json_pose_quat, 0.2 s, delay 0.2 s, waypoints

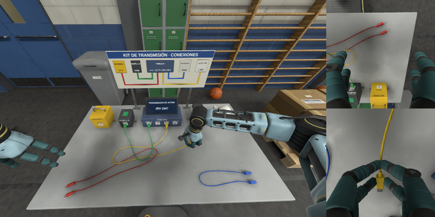R 433 -155 82, 1 -2 -100, 87 49 0, 0, tips 18 -5 130, 19 5 130, -19 12 131, -19 -14 131. L 286 429 254, 0 0 -100, 0 100 0, 112, tips 19 66 131, 19 -66 131, -19 -66 131, -19 66 131. Base. Camera 135 0 640, 71 -1 -70, -1 -100 0
{"right": {"position": [0.433, -0.155, 0.082], "rotation": [0.008, 0.506, 0.862, -0.005], "gripper": 0.000, "thumb": [0.018, -0.005, 0.130], "index": [0.019, 0.005, 0.130], "middle": [-0.019, 0.012, 0.131], "ring": [-0.019, -0.014, 0.131]}, "left": {"position": [0.286, 0.429, 0.254], "rotation": [0.002, 0.001, 1.000, 0.001], "gripper": 0.112, "thumb": [0.019, 0.066, 0.131], "index": [0.019, -0.066, 0.131], "middle": [-0.019, -0.066, 0.131], "ring": [-0.019, 0.066, 0.131]}, "base": [0.000, 0.000, 0.000]}

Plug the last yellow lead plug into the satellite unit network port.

{"right": {"position": [0.462, -0.271, 0.083], "rotation": [0.005, 0.302, 0.953, -0.003], "gripper": 0.001, "thumb": [0.018, 0.020, 0.113], "index": [0.019, -0.031, 0.102], "middle": [-0.019, -0.028, 0.102], "ring": [-0.019, 0.026, 0.103]}, "left": {"rotation": [0.002, 0.003, 1.000, 0.001]}, "base": [0.000, -0.001, 0.000]}
